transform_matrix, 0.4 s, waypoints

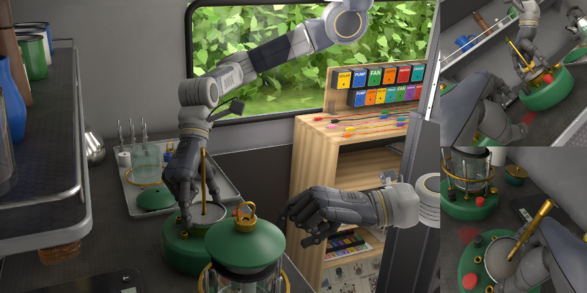R 573 -50 93, -15 28 -95, 88 47 0, 58, tips 15 -4 125, 15 93 125, 6 45 63, -10 43 56, -22 42 51. L 459 88 88, 52 -37 -77, -63 44 -64, 29, tips 15 -16 124, 15 -77 125, 6 -44 74, -10 -40 66, -21 -39 59. Base. Camera 858 524 503, -45 -80 -40, -87 50 0
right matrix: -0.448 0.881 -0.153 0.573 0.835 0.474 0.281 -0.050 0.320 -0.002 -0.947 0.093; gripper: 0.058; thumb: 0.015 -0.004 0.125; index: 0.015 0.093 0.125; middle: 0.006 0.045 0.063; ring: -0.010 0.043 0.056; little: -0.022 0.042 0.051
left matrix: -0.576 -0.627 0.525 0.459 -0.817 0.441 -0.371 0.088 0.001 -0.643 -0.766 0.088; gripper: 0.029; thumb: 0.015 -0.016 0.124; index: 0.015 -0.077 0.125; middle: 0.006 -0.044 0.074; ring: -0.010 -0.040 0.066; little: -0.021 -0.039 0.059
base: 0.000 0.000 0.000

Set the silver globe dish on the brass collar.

right matrix: -0.448 0.881 -0.150 0.573 0.838 0.472 0.272 -0.050 0.310 -0.004 -0.951 0.089; gripper: 0.042; thumb: 0.015 0.014 0.126; index: 0.016 0.077 0.126; middle: 0.006 0.044 0.063
left matrix: -0.574 -0.630 0.523 0.459 -0.819 0.438 -0.371 0.088 0.005 -0.641 -0.767 0.088; gripper: 0.028; thumb: 0.015 -0.017 0.124; middle: 0.006 -0.044 0.073; ring: -0.010 -0.040 0.065; little: -0.021 -0.039 0.060
